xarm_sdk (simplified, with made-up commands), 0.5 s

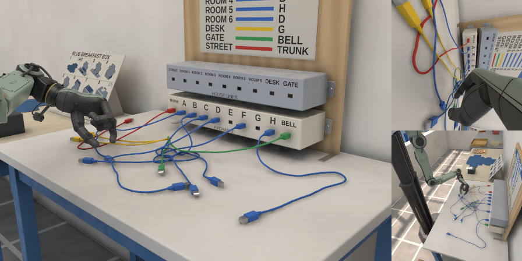R 431 -58 52, -37 -67 -64, 84 -54 8, 15, tips 19 32 149, 20 80 150, 8 52 89, -14 48 80. Base. Camera -422 -690 366, 88 38 -27, 39 -92 -2
arm.set_servo_cartesian([430.5, -57.6, 52.2, 173.0, 49.7, 51.7])
arm.set_gripper_position(107)
arm.move_thumb(19.4, 32.5, 148.6)
arm.move_index(20.5, 80.1, 149.8)
arm.move_middle(8.0, 52.1, 89.4)
arm.move_ring(-13.6, 48.2, 79.6)
base.move(0.0, 0.0, 0.0)

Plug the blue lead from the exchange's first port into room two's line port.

arm.set_servo_cartesian([423.0, -71.4, 26.7, 173.8, 49.6, 53.7])
arm.set_gripper_position(81)
arm.move_thumb(19.9, 35.7, 148.1)
arm.move_index(21.0, 76.6, 149.3)
arm.move_middle(8.0, 53.1, 89.4)
arm.move_ring(-13.6, 48.2, 79.7)
base.move(0.2, 0.0, 0.0)
